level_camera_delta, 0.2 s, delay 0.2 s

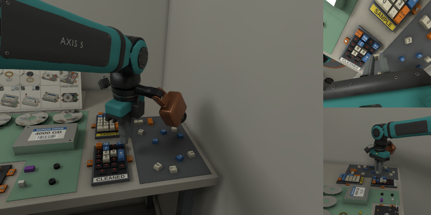R -74 325 459, 0 100 1, 41 -1 91, 16. Camera 379, 3 45 89, 100 -7 0

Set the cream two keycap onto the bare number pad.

R462506432499597501484
